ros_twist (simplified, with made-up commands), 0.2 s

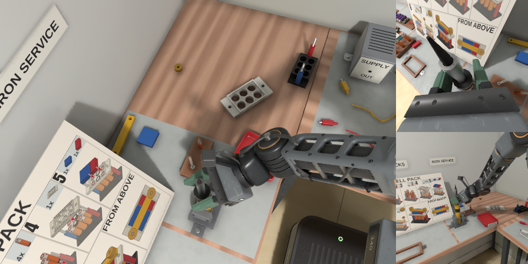R 584 10 175, 70 55 -46, 61 -79 -1, 44. Camera 480 141 828, 21 -36 -91, -94 -34 -8

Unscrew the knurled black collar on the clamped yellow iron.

twist: {linear: {x: 0.004, y: -0.014, z: 0.002}, angular: {x: -0.01, y: -0.01, z: -1.18}}
gripper: {position: 0.044}
